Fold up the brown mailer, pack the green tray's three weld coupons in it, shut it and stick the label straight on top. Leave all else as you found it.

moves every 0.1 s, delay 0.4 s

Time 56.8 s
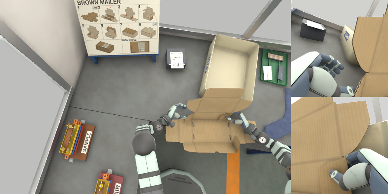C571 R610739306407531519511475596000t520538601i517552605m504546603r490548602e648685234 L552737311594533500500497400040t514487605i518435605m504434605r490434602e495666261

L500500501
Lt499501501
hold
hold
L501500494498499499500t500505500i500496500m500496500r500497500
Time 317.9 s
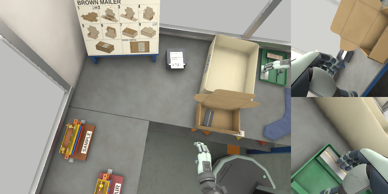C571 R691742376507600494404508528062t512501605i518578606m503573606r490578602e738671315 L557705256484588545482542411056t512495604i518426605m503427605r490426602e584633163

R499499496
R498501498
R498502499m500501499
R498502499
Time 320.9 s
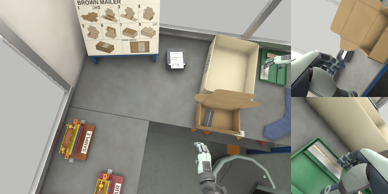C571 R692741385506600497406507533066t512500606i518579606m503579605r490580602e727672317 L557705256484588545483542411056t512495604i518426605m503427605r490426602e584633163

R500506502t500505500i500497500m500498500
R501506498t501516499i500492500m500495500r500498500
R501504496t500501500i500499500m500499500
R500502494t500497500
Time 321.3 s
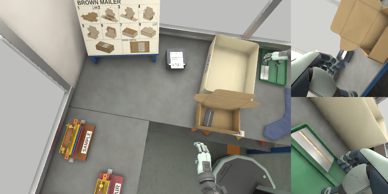C571 R692742393510599503407508535055t513505604i518573605m503573605r490573602e717676318 L556705256484588545483542411056t512495604i518426605m503427605r490426602e584633163

R500501492e505498500
R501500492
R502499493500500499500
R503498494m501501500
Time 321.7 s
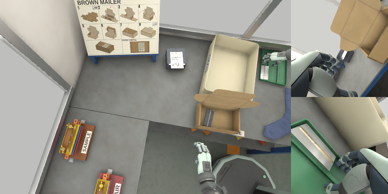C571 R692744392509600504407507535048t513510604i518570605m503570605r490571602e717676318 L557705256484588545483542411056t512495604i518426605m503427605r490426602e584633163

R505498494m500501500
R505497495
R505497495
R505498496
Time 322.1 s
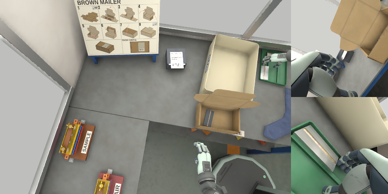C571 R693744390510599504407508535050t513508604i517571605m504571605r490571602e722675318 L557705256484588545483542411056t512495604i518426605m503427605r490426602e584633163

R505499496
R504498496
R505498496
R504498496
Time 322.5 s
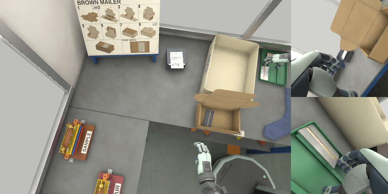C571 R695744389510599504407508535050t513508604i517571605m503571605r490571602e726674317 L557705256484588545483542411056t512495604i518426605m503427605r490426602e584633163

R504498496
R503498497
hold
hold
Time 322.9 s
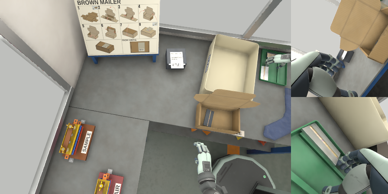C571 R697744388510599504407508535050t513508604i517571605m503571605r490571602e729674317 L557705256484588545483542411056t512495604i518426605m503427605r490426602e584633163

hold
R498500500
R495500503
R492501503
R490501501
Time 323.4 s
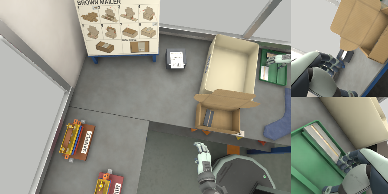C571 R698744388510599504407508535050t513508604i517571605m503571605r490571602e730673317 L557705256484588545483542411056t512495604i518426605m503427605r490426602e584633163

R493500498e489504501
R498499496
R500499494
R500499494
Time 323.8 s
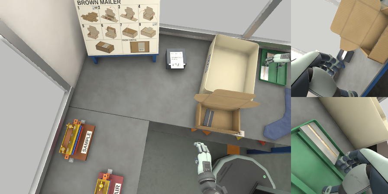C571 R694744390510599504407508535050t513508604i517571605m503571605r490571602e724675318 L557705256484588545483542411056t512495604i518426605m503427605r490426602e584633163

R501498495
R503497496500499500500
R504496497
R505496496i501498500
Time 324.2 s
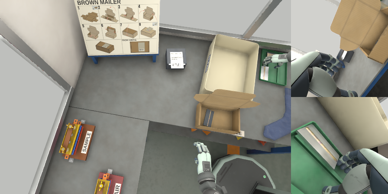C571 R694745389510599504407508536050t513508604i517571605m503571605r490571602e726675317 L557705256484588545483542411056t512495604i518426605m503427605r490426602e584633163

R506496496
R506496496
R506496496
R506496496
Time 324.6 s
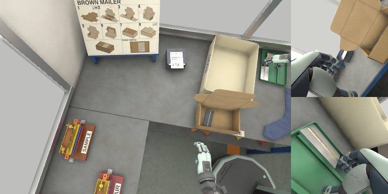C571 R695744388510599504407508535051t513508604i517572605m503571605r490571602e728674317 L557705256484588545483542411056t512495604i518426605m503427605r490426602e584633163

R507497496
R508498495
R508499495i501498501
R508499495
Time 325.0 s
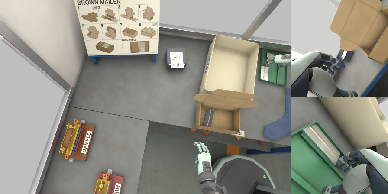C571 R698743388510599504407508535050t513508604i517571605m503571605r490571602e731673317 L557705256484588545483542411056t512495604i518426605m503427605r490426602e584633163

R508499495i501500500
R508499494i500501499
R509500494
R508500494i499501500
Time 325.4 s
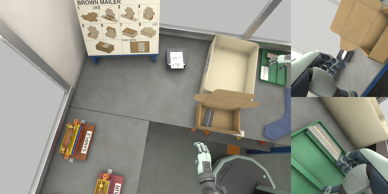C571 R701742387510599504407508535050t513508604i518570606m503571605r490571602e735673316 L557705256484588545483542411056t512495604i518426605m503427605r490426602e584633163

R504500495
hold
hold
hold
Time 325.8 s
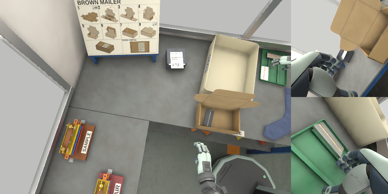C571 R705743385510599504407508535050t513508604i518570605m503571605r490571602e740673315 L557705256484588545483542411056t512495604i518426605m503427605r490426602e584633163

R495497504
R490495509
R486495509
R484497506
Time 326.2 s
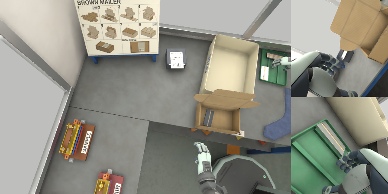C571 R705743384510599504407508535050t513508604i518571605m503571605r490571602e741673314 L557705256484588545483542411056t512495604i518426605m503427605r490426602e584633163

R484500504
R486502503e475505503
R491505500e483506501
R496506498e492506500
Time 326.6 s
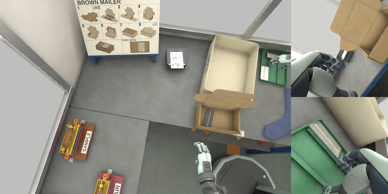C571 R701742388510599504407508535050t513508604i518571605m503571605r490571602e730673317 L557705256484588545483542411056t512495604i518426605m503427605r490426602e584633163

R499504496e501503500
R499501494e506501499
R499499493e509500499
R499498493e508500499
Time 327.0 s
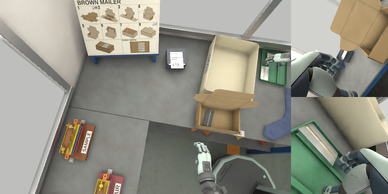C571 R695744390510599504407508535050t513508604i518571605m503571605r490571602e724675318 L557705256484588545483542411056t512495604i518426605m503427605r490426602e584633163

R499498494e505499499
R499497495e503499499
R500496495e503499500
R500496495i501499500e501500500
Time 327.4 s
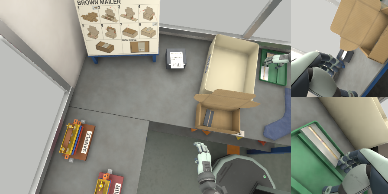C571 R695745388510599504407508535050t513508604i517571605m503571605r490571602e728675317 L557705256484588545483542411056t512495604i518426605m503427605r490426602e584633163

R500495496i502499500
R500496496
R500496496
R501496496
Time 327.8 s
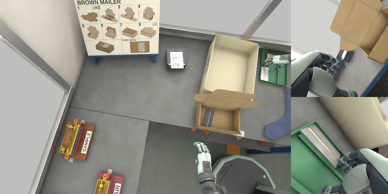C571 R695744387510599504407508535050t513508604i517571605m503571605r490571602e730674317 L557705256484588545483542411056t512495604i518426605m503427605r490426602e584633163

hold
hold
hold
R500495498
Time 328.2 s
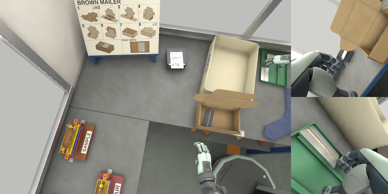C571 R695743387510599504407508535050t513508604i518571605m503571605r490571602e732674317 L557705256484588545483542411056t512495604i518426605m503427605r490426602e584633163

R500492498500501500500t500498500i501500500m500502500r500502500
R498493496501508500500t500496500i501503500m500504500r500504500
R496495494501515500500t500498500i499502500m500501500r500501500
R495496493501518501500t500496500i499504500m500503500r500503500
R494496493501518501500t500499500i499502500m500501500r500501500
